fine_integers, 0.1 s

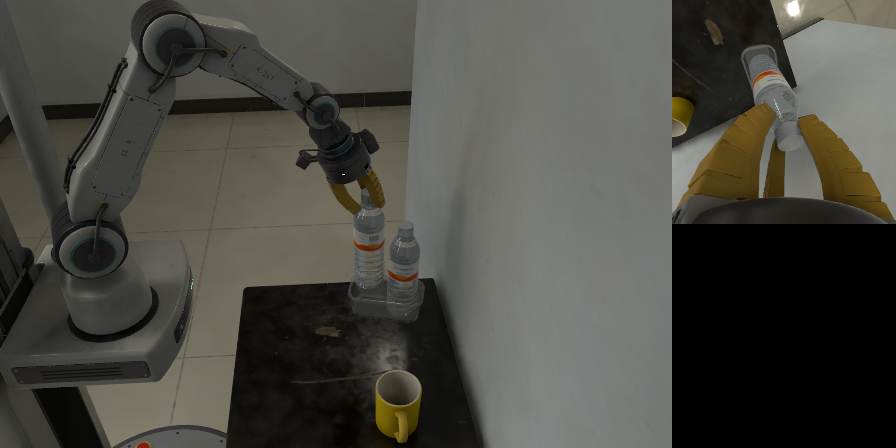R 521 190 1047, 38 15 -91, 9 98 20, 32. Camera 426 -763 1695, 3 81 -59, 100 -5 -2
52077,19037,104696,1809,27466,2568,3237

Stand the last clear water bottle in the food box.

52085,19055,104464,1807,27468,2551,161
